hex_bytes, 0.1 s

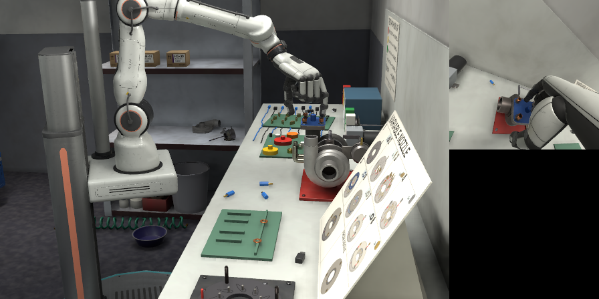R 249 415 1734, 5 100 -3, 83 -6 -55, 57, tips 22 16 177, 21 125 178, 9 62 105, -14 57 94, -30 55 84. Base. Camera 1450, -1 30 95, 100 3 0

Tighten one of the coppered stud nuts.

7FE7FE7B77FD8027F29C1800800800800800800800800800800800800800800800800800800
